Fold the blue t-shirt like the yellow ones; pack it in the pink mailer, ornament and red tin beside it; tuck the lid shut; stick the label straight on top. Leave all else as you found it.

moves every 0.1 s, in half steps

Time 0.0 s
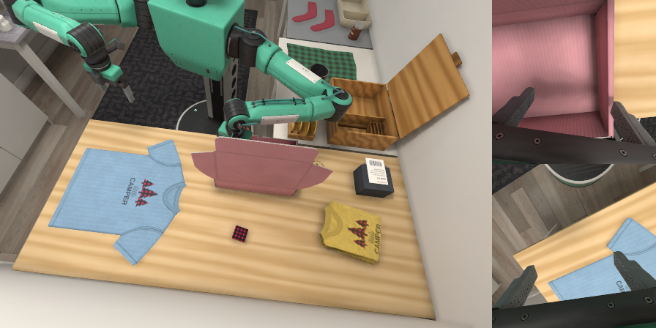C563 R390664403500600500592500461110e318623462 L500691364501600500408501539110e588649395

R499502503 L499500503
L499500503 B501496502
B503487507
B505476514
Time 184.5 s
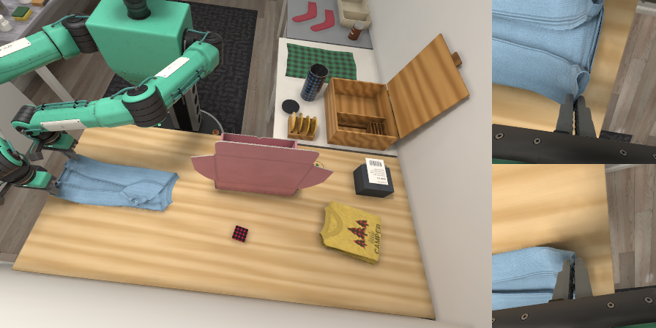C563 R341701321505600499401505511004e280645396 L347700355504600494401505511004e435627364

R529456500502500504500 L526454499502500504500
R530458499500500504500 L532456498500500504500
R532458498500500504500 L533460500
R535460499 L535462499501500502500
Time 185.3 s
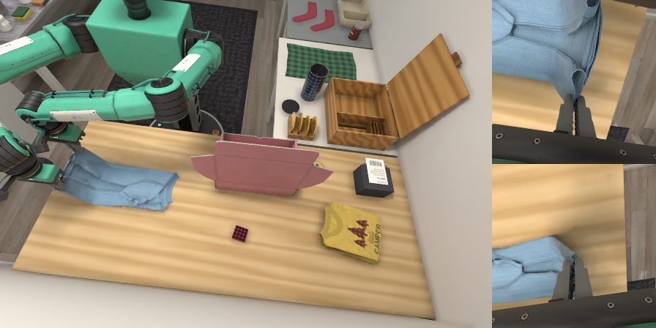C563 R356684319500600500401500511004e292636387 L362684353499600495401499512004e454617361

R546476499501500502500 L547476496501500502500
R546478499501500502500 L547480498501500502500
R547480498500500504500 L547482498502500504500
R549482497 L547482496
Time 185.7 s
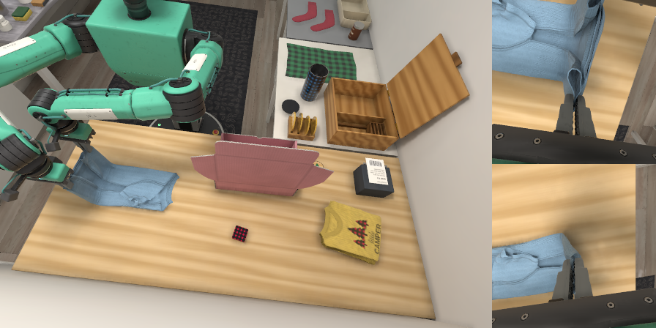C563 R366679318497600500401497511004e300633383 L372679352496600495401497512004e466615361

R549484497499500503500 L549484497499500503500e550500499
R547488498499500503500 L549486497499500503500e554498502
R550490499500500504500e555490477 L549488497e554502502
R550492499 L549492497501498502500e553508500
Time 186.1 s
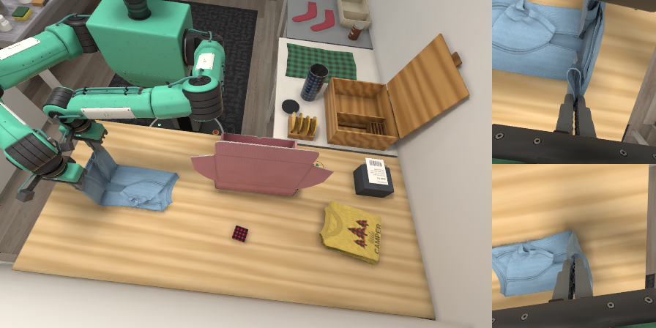C563 R377677317495600500401495511004e310630379 L383676351495600495401495512004e478613361

R550494499501500502500 L549496497502498504500e554510502
R549500497501500502500 L551500496502500504500
R551502496499500503500 L551502496
R550506499499500503500 L549506497499500503500
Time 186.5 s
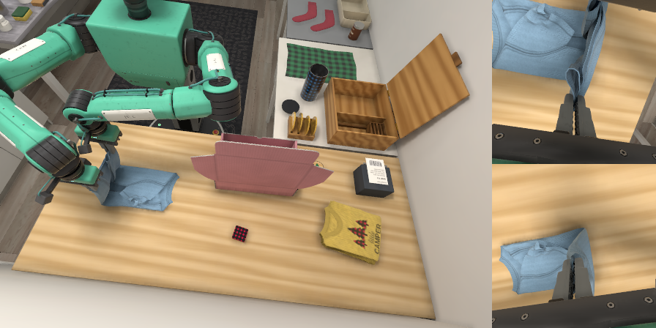C563 R389676316493600501401493511004e320629375 L395676350492600496401493511004e491614363

R550508499499500503500 L547508498499500503500
R547510498500500504500 L549510497501500502500
R547512498 L549512497501500502500
R547514498499500503500 L547514498502500504500
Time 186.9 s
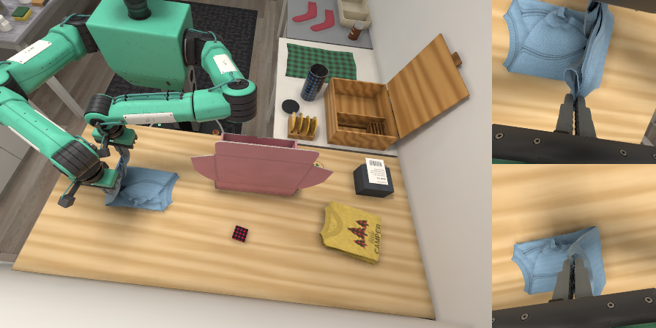C563 R400678315490600501401490511004e331629372 L406678349490599496401491511004e502618365

R547514498499500503500 L545516497500500504500e547520511
R547516498499500503500 L547518496e545520512
R546520499500500504500 L547518498499500503500e543522513
R544524500 L543522498502500504500
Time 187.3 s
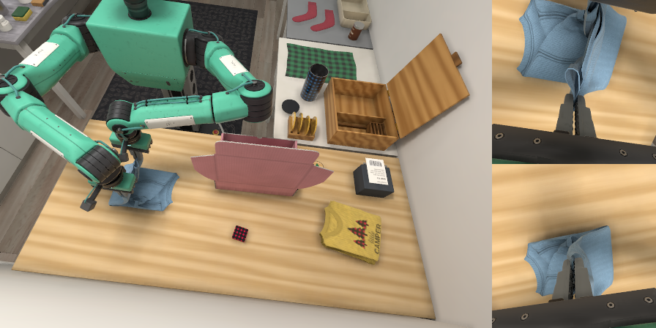C563 R410682313488599501401488511004e343631371 L416682347487599496401488511004e514621368

R542526500501500502500 L541526499502500504500
R539530499499500503500 L539530498
R537534498500500504500 L537534498499500503500
R533538500 L533538500500500504500
